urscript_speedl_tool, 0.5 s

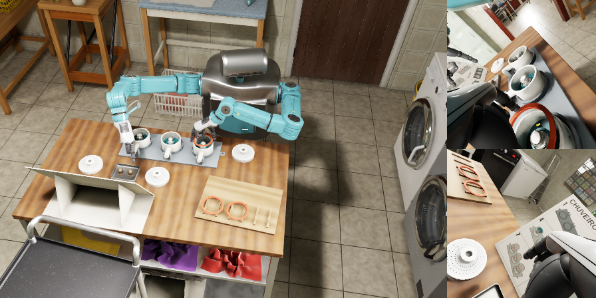R -359 1266 1214, 0 100 0, 30 0 -95, 71, tips 15 -12 123, 15 104 124, 6 44 74. L -65 1330 1356, 0 100 0, 99 0 11, 59, tips 15 3 125, 15 -98 126, 6 -45 63. Base. Camera 1418, 2 72 70, 100 -2 0

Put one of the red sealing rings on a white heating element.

speedl(in_tool([0.000, 0.000, 0.000, 0.00, 0.00, 0.00]), a=5) # right
rq_move(67) # right
set_thumb([0.000, 0.000, 0.000]) # right
set_index([0.000, 0.000, 0.000]) # right
set_middle([0.000, 0.000, 0.000]) # right
speedl(in_tool([-0.001, 0.002, 0.036, 0.00, 0.00, 0.00]), a=5) # left
rq_move(137) # left
set_thumb([0.000, 0.000, 0.000]) # left
set_index([0.000, 0.000, 0.000]) # left
set_middle([0.000, 0.000, 0.000]) # left
set_base([0.000, 0.000, 0.000])
